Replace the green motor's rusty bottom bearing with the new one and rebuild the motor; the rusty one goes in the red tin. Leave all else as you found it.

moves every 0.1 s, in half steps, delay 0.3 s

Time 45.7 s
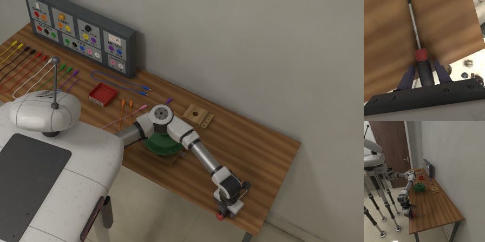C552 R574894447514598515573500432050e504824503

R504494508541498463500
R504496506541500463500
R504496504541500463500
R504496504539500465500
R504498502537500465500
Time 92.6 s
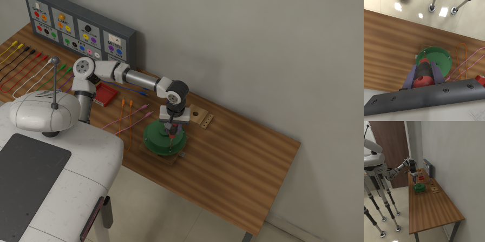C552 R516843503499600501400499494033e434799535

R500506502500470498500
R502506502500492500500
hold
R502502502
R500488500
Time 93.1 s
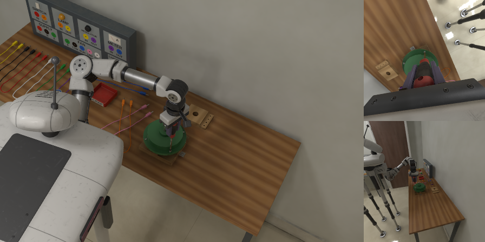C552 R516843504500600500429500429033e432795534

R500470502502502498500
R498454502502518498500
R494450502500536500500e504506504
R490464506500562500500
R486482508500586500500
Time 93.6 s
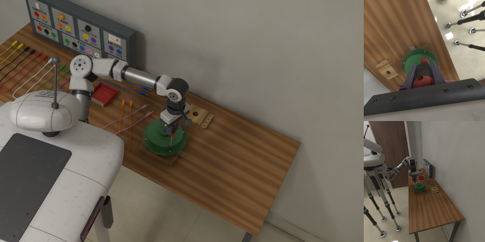C552 R516841504500600500430500429033e432793533

R482494508500602500500
R482498508500608500500
R482500510500610500500e494530512
R482500510500610500500e482502500
R480498510502610500500e478500500
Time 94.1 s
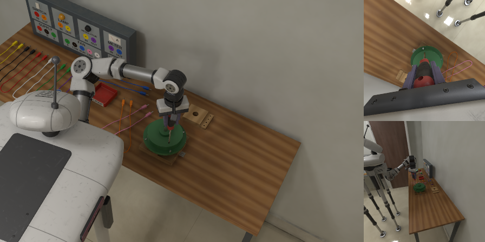C552 R513833505500600500402500482033e432800536

R480498510502610500500e480504502
R482500510500612500500e478498498
R482502510500612500500e472494497
R482500508500610500500e480504500
R482500508500610500500e482506500
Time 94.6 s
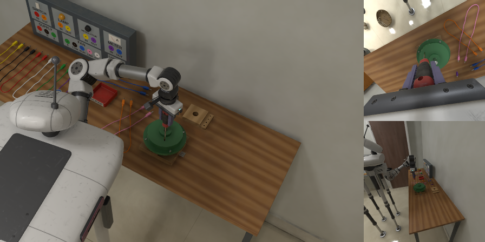C552 R509833508500600501431500572033e429804538

R482500510500610500500e478500498
R482500510500612500500e478500498
R480498510500612500500e480500498
R482500510500610500500e478498496
R482500510500610500500e476494495
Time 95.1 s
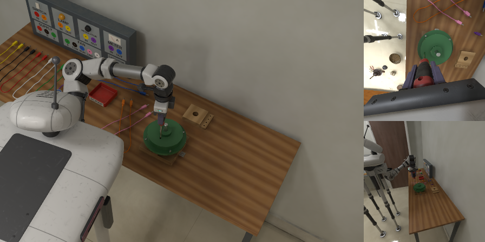C552 R504833511500600500522500597033e423804537

R482500510500612500500e480498496
R480498510500612500500e480504498
R480500510500610500500e478498494
R482500508500610500500e478494492
R482500508502610500500e480500496
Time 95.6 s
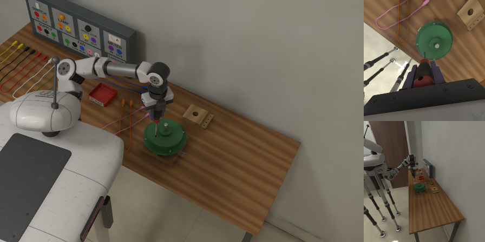C552 R499833513500600499594500534033e417804537

R482498510502612500500e482504498
R482500510500612500500e480498494
R482500510500610500500e478496492
R482502508500604500500e484508498
R486510508500582500500e492526508
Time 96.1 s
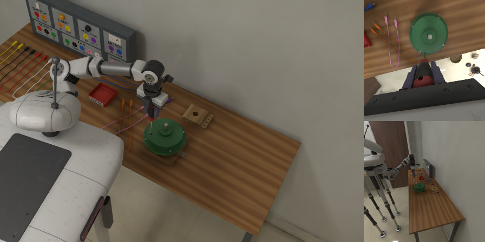C552 R494833516500600500580500440033e412804536

R492520504500556500500e498534512
R496522502500528500500
R498516500
R500508500
hold
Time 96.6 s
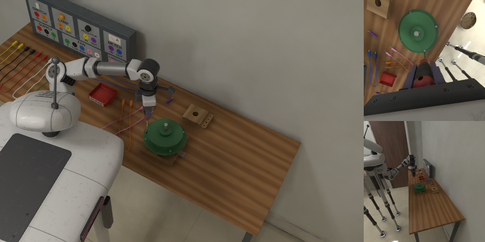C552 R491835518500600500513500401033e408808536

hold
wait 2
R498512500
R498526498
R498530498e490508500
R500524500e488492494
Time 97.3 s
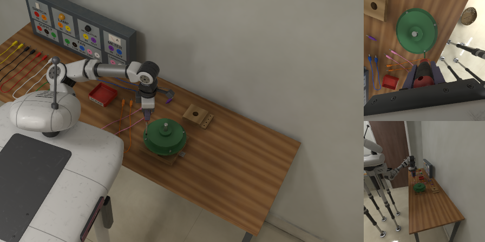C552 R490837518500600500509500400033e408810537

R500518500e488484492
R500516500e488486492
R500512500e492490494
R500510500500494500500e496494496
R500510500500454500500
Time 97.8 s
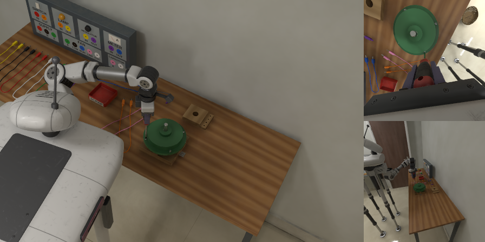C552 R490844518500600500509500400033e406810536

R498510500500410500500e488474486
R498510500500384500500e486464480
R498510500498380500500e488462478
R500510500498380500500e492478486
R500510500498380502500e496490494
